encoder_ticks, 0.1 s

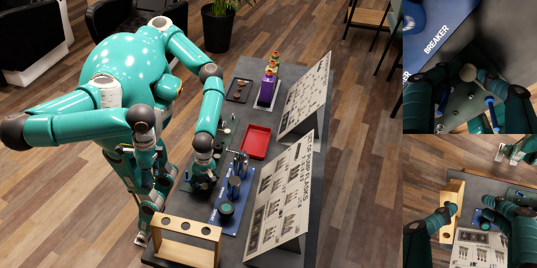R joints 99 121 -78 126 -67 94 102, 269 -434 1092, 0 0 -100, -26 97 0, 36, tips 0 -27 145, 12 26 147, -12 26 147. L joints 97 -8 -88 56 -92 76 -53, 364 -208 830, 2 3 -100, -73 -68 -3, 21, tips 0 18 145, 12 -20 146, -12 -19 146. Torso joints 483. Base. Camera 605 -985 1866, -23 69 -69, 95 31 0
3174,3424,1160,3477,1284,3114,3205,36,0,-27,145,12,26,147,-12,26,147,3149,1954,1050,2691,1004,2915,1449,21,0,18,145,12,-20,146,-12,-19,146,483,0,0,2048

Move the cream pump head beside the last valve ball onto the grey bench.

3174,3424,1160,3477,1284,3114,3205,36,0,-27,145,12,26,146,-12,26,147,3152,1957,1053,2694,1006,2917,1451,6,0,3,139,12,-8,142,-12,-9,143,483,0,0,2048
